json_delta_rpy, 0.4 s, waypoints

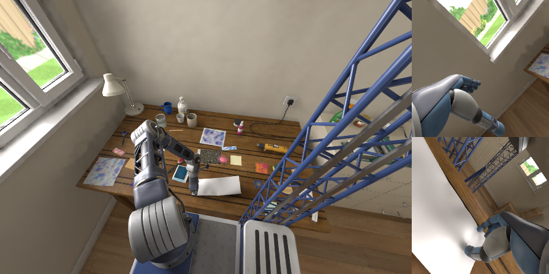R 195 -429 12, 0 1 -100, -17 99 1, 23, tips 12 14 104, 13 63 105, 5 36 62, -8 34 55. L 623 -99 595, 0 0 -100, -100 0 0, 81, tips 13 10 103, 18 -89 104, 3 -89 105, -11 -90 102. Camera 75 -76 964, 11 -63 -77, -99 -17 0

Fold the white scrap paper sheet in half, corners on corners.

{"right": {"position": {"x": -1.7, "y": 9.8, "z": 29.0}, "rotation": {"roll": 6.7, "pitch": 1.2, "yaw": 0.0}, "grip": 0.34, "thumb": {"thumb_x": 0.8, "thumb_y": -2.3, "thumb_z": 1.0}, "index": {"index_x": 0.0, "index_y": 4.6, "index_z": 0.5}, "middle": {"middle_x": 0.0, "middle_y": 0.0, "middle_z": 0.1}, "ring": {"ring_x": 0.0, "ring_y": 0.0, "ring_z": -0.1}}, "left": {"position": {"x": 0.2, "y": 0.0, "z": 0.3}, "rotation": {"roll": 0.0, "pitch": -0.1, "yaw": 0.0}}}
